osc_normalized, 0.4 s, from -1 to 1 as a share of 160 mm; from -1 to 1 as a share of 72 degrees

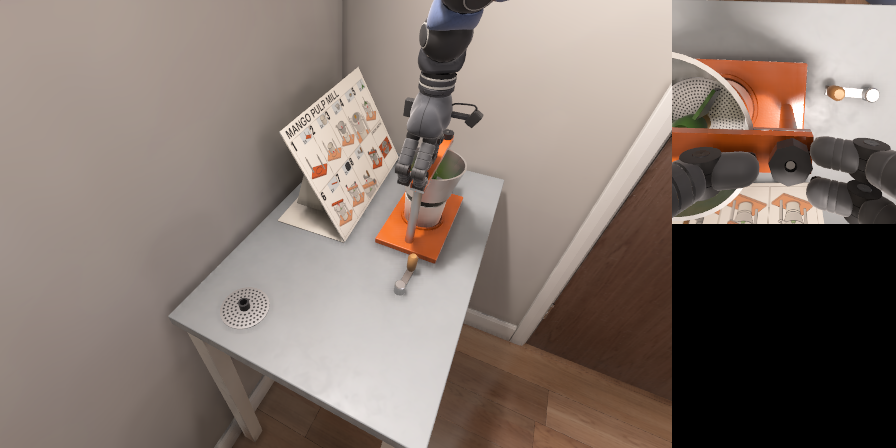R 827 -214 200, 0 0 -100, -39 92 0, 32, tips 0 -28 159, 15 27 160, -15 27 160. Base. Camera 453 280 618, 59 -44 -68, -60 -80 -1

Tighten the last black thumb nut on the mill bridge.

[0.008, 0.003, 0.000, -0.006, -0.002, 0.601, 0.57, 0.000, 0.000, 0.000, 0.000, 0.000, 0.000, 0.000, 0.000, 0.000, 0.000, 0.000, 0.000]
